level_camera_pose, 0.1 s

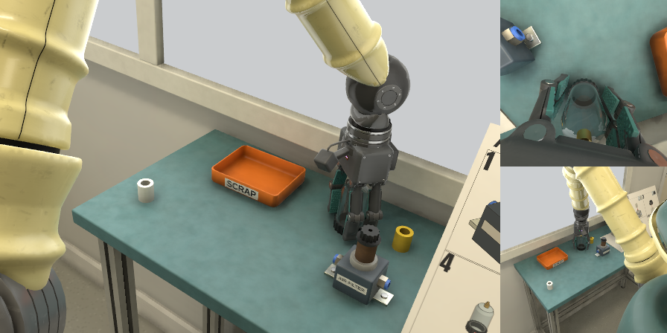R 192 529 682, 0 100 0, -20 0 98, 60. Camera 1353, 3 54 84, 100 -5 0
R548632420500600500480500598060

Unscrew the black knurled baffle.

R548629420500600500517500599060
